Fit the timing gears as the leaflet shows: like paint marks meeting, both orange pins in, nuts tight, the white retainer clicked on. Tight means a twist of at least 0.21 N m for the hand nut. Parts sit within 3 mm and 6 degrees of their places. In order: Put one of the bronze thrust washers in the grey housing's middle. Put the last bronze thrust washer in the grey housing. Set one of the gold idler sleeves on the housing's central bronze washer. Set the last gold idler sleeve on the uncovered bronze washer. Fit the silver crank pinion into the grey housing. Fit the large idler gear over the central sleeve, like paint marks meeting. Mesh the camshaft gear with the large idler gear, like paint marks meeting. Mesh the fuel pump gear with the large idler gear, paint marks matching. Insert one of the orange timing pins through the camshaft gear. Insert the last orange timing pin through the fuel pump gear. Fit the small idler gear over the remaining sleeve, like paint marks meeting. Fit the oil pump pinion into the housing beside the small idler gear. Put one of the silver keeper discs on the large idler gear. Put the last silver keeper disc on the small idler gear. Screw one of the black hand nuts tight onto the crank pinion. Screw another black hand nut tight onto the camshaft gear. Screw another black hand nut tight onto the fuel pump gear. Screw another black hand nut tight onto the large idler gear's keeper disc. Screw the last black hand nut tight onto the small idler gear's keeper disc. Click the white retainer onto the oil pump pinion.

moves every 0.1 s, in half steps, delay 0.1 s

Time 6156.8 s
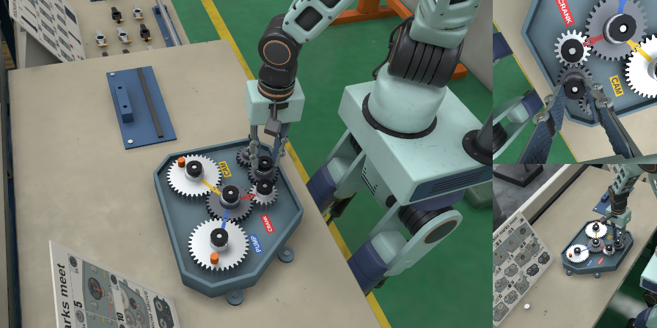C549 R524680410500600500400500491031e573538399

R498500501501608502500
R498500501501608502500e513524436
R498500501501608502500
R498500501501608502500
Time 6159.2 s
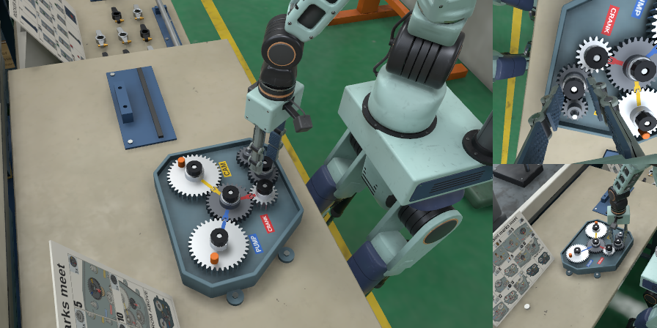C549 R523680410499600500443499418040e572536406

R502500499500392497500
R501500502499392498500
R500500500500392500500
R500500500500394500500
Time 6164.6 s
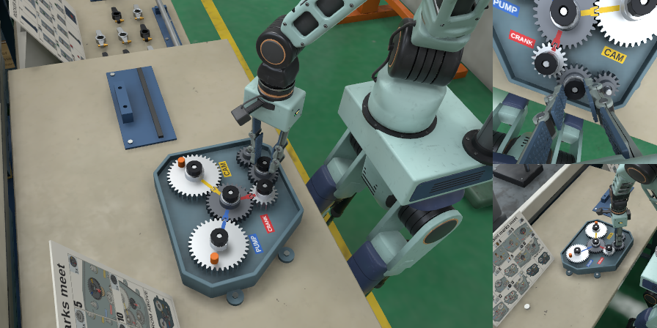C549 R524680410500600499422501563031e574542387

R498498501501522502515
R498498501503502500510
hold
hold
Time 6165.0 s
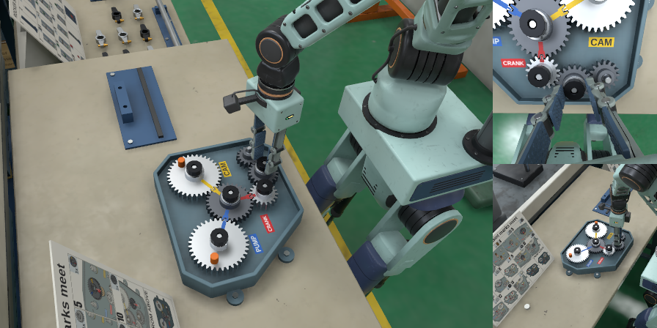C549 R523680410500600500443500582040e575544382

R503500500500492500500
R503500500500456500500
R500502500500416500500
R500502500500396500500
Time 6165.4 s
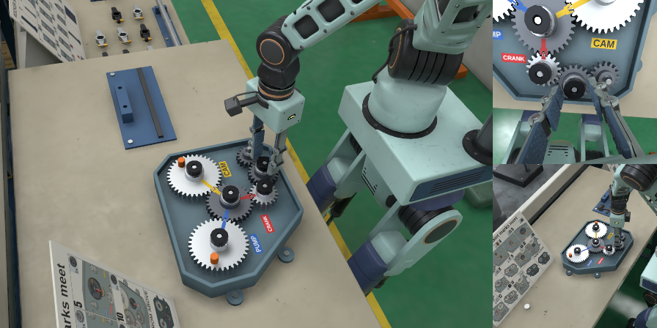C549 R524680410500600500432500573041e575543384

R500500500500394500500
R500498500500394500500
R500500500502396499500
R500500500502396499500
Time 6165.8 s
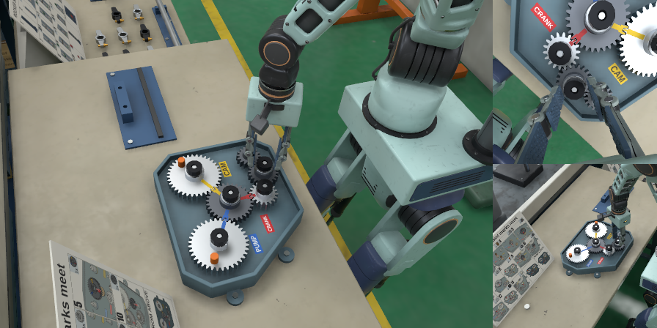C549 R524680410499600500400499501041e573538397

R500500500499396498500
R500500500499394498500e492494526
R500500500500396500500
R500500497502394499500
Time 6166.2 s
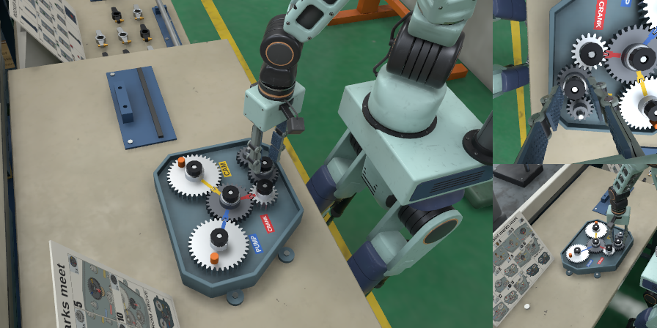C549 R524680410499600500429499429041e571536404

R500500500502394499500
R500500500500396500500
R500500500500396500500
R500500500500394500500
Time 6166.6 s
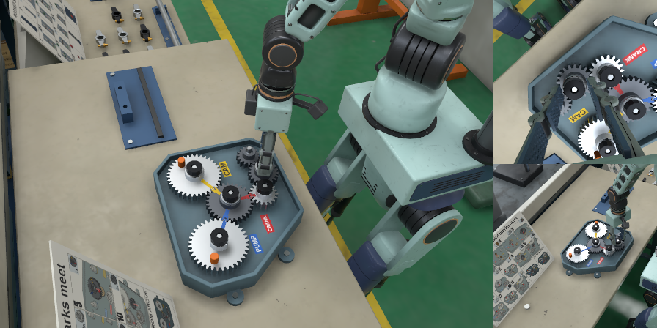C549 R524680410499600500502500400041e570535409

R500500500500396497500
R500500500500394497500
R500500500500394500500
R500500500500396500500
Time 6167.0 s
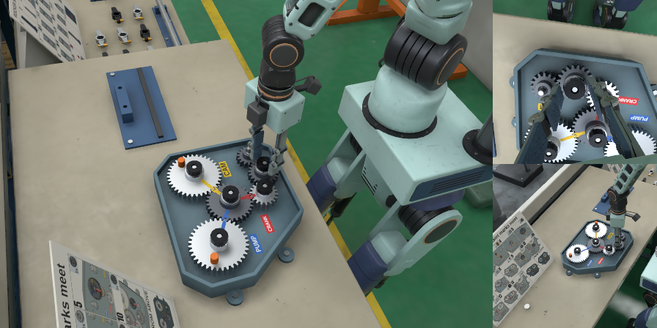C549 R524680410500600500574500432041e569535413

R500500500500396500500
R500500500500396500500e501500504
R500500500500394500500
R502500499500394500500
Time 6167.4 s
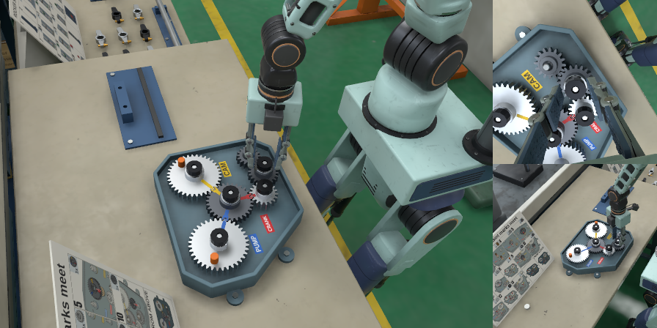C549 R523680410499600500600501506041e569535415

R500500500500394500500
R500500500502396499500
R500500500502402499500
R500500500500438500500
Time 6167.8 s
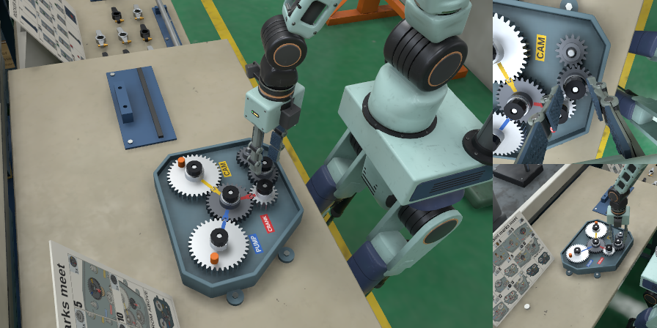C549 R524680410499600500565500576041e568535417

hold
hold
hold
R500500500500500500477
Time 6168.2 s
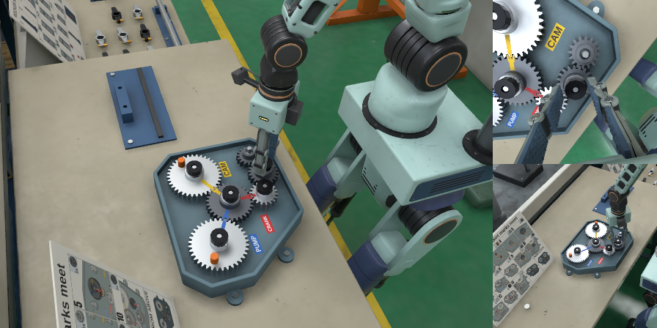C549 R524680410499600500542500591041e568535418

hold
hold
hold
hold
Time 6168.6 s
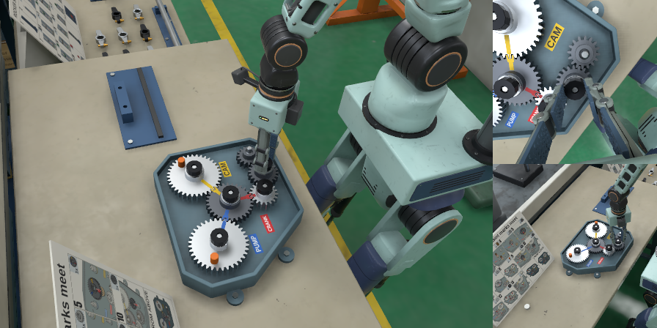C549 R524680410499600500542500591032e568535418

hold
hold
hold
R499500498500540500500
R499500498500580500500
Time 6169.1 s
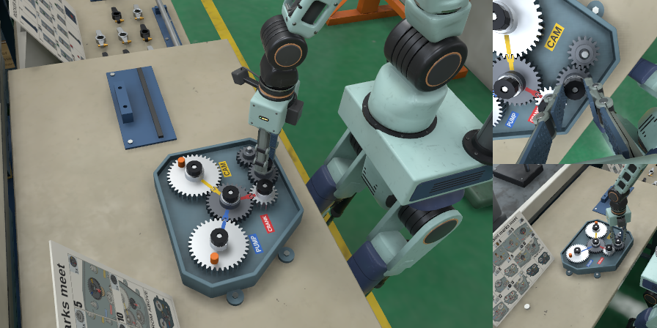C549 R524680410499600500545500589031e568535418

R499500498500594500500
R499500498498596501500
R499500498498596501500
R499500498498594501500
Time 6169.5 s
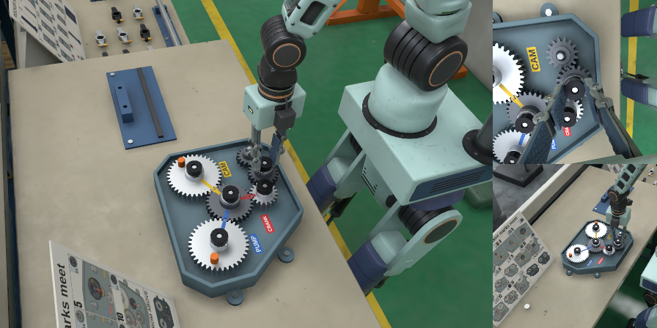C549 R524680410500600500592500538031e568535416

R499500498498594501500
R499500498500594503500e504500485
R499500498500594503500
R499500498501592502500
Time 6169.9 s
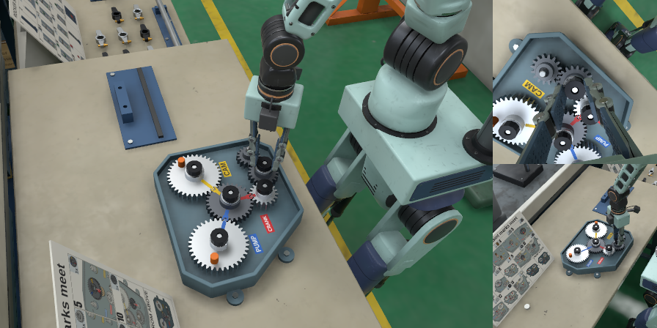C549 R524680410500600500595500468031e569535414

R499500498501576502500
R499500498500560503500
R499500498500554503500
R499500498501554502500
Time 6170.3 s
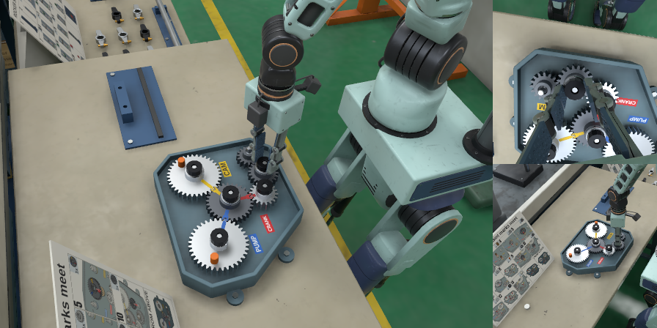C549 R524680410500600500564500424031e569535412

R499500498501554502500
R499500498501552502500
R500500500500534500500
hold
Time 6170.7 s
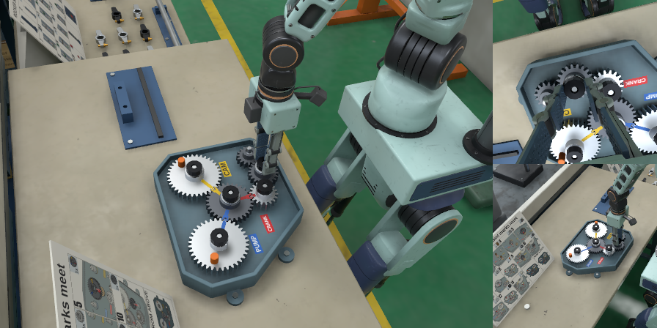C549 R523680410499600500534501406032e569535410

hold
R501500502500504500515
R501500502500504500509
hold
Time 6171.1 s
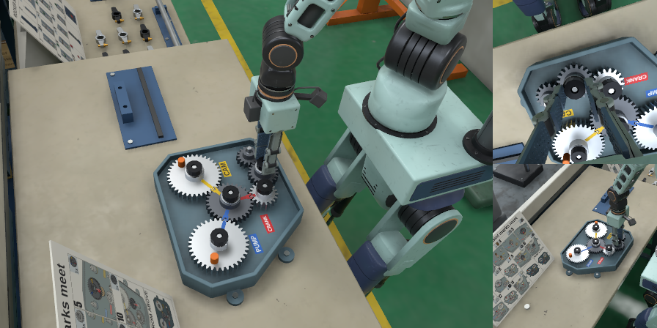C549 R524680410500600500531500405037e569535410

hold
hold
hold
R500476493
R499456481
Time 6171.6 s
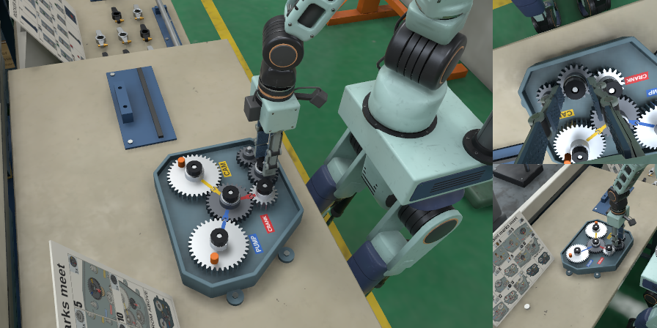C549 R524680410500600500530500405041e569535410

R498458450
R494472415
R495488395
R496498394
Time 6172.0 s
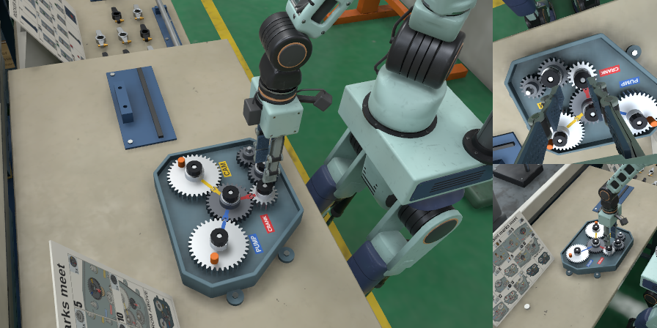C549 R523672397499600501530501405041e576534413

R495502392
R495504392e497518438
R495504389e497522435
R495502392e496522441
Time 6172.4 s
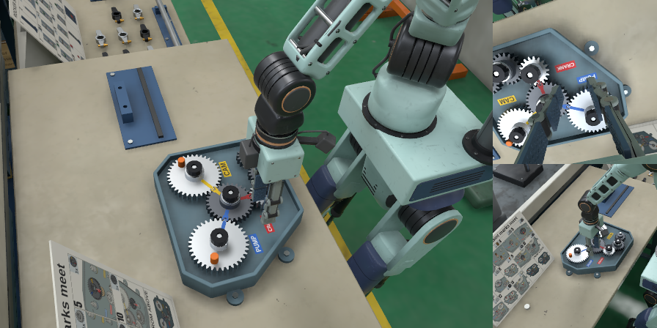C549 R521672373500600501530501405041e574537401

R495502392e495524442
R495504392e495526442
R495504392e496530441
R495504392
